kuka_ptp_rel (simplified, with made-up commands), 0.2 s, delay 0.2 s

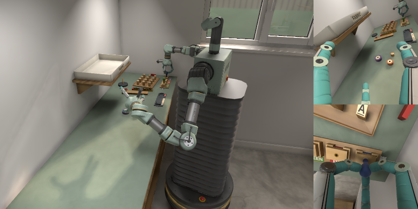R joints 71 53 -70 48 111 -102 118, 551 -548 65, 1 0 -100, -4 -100 -1, 20, tips 0 -19 131, 15 8 131, -15 8 131. L joints -13 42 39 118 -93 78 -156, 408 358 240, 68 -71 -18, -71 -70 4, 142, tips 0 82 147, 71 -41 147, -71 -41 147. Torso joints 377. Base. Camera -248 1394 875, 37 -79 -48, -90 -43 2

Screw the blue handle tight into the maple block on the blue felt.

R: PTP_REL {A1 0.17, A2 -0.07, A3 -0.39, A4 -0.13, A5 0.07, A6 0.00, A7 7.43}
R: GRIP(16.5)
R: SET_thumb({thumb_x 0.0, thumb_y -3.7, thumb_z 1.7})
R: SET_index({index_x 5.8, index_y 2.0, index_z 2.6})
R: SET_middle({middle_x -5.4, middle_y 3.0, middle_z 2.9})
